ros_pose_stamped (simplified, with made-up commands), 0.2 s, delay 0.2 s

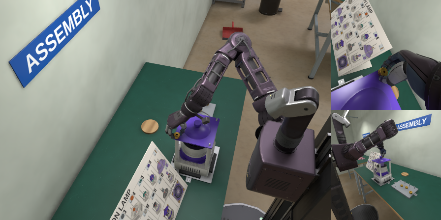R 411 -66 255, -1 0 -100, 85 53 -1, 17, tips 11 23 104, 20 54 105, 5 53 105, -8 33 50, -18 33 45. Base. Camera 220 554 1124, 24 -63 -74, -95 -32 -3
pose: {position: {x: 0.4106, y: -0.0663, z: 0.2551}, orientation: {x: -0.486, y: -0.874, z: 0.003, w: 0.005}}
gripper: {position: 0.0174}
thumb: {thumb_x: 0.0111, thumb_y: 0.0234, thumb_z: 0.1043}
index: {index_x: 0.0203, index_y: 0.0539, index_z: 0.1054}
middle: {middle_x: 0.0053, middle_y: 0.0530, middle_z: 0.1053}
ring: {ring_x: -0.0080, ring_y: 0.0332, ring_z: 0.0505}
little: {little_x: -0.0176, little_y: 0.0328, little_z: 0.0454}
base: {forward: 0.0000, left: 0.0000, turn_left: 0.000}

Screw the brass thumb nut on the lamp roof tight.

pose: {position: {x: 0.4116, y: -0.0655, z: 0.2551}, orientation: {x: -0.817, y: -0.577, z: 0.001, w: 0.002}}
gripper: {position: 0.0029}
thumb: {thumb_x: 0.0158, thumb_y: 0.0390, thumb_z: 0.1002}
index: {index_x: 0.0189, index_y: 0.0473, index_z: 0.1034}
middle: {middle_x: 0.0050, middle_y: 0.0458, middle_z: 0.1025}
ring: {ring_x: -0.0080, ring_y: 0.0337, ring_z: 0.0487}
little: {little_x: -0.0174, little_y: 0.0333, little_z: 0.0437}
base: {forward: 0.0000, left: -0.0001, turn_left: 0.000}
